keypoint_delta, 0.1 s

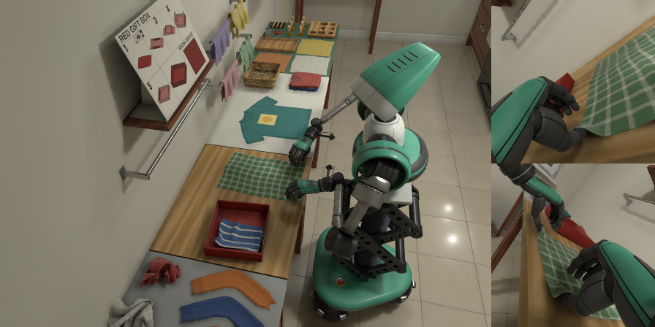R 193 1272 1343, -32 84 -44, -50 -54 -68, 29, tips 15 25 124, 21 68 125, 4 68 125, -12 69 122, -27 71 109. L 142 1271 1138, -56 83 3, 83 56 -4, 28, tips 15 -25 125, 21 -68 125, 4 -69 125, -12 -69 121, -28 -71 109. Base. Camera 1303, -4 68 73, 100 6 0

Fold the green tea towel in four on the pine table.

R503498504503502506502504504t500500500i500500500m500500500r500500500l500500500 L507498497499500499506506499t500500500i500500500m500499500r500500500l499499500
